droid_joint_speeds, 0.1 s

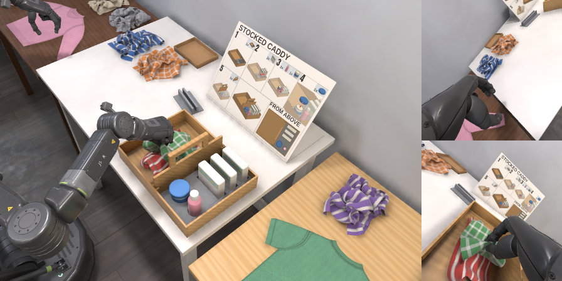R joints 133 75 -115 108 73 -56 39, 550 -378 949, 16 0 -99, 99 0 16, 0, tips 13 38 125, 24 48 125, 6 52 126, -10 43 56, -22 42 51. L joints 123 73 -89 106 94 -74 15, 499 335 1003, 0 0 -100, -94 34 0, 48, tips 15 -15 124, 24 -78 125, 6 -78 125, -10 -40 66, -22 -39 60. Torso joints 178. Base. Camera 200 -1038 1805, 41 51 -76, 78 -63 1

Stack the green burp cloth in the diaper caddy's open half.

[-0.09, 0.25, -0.03, 0.31, -0.35, 0.11, 0.19, 1.00, 0.000, 0.000, 0.000, 0.000, 0.000, 0.000, 0.000, 0.000, 0.000, 0.000, 0.000, 0.000, 0.000, 0.000, 0.000, 0.00, -0.01, 0.00, -0.01, 0.00, 0.00, 0.00, 0.50, 0.000, 0.000, 0.000, 0.000, 0.000, 0.000, 0.000, 0.000, 0.000, 0.000, 0.000, 0.000, 0.000, 0.000, 0.000, 0.000, 0.000, 0.000, 0.00]
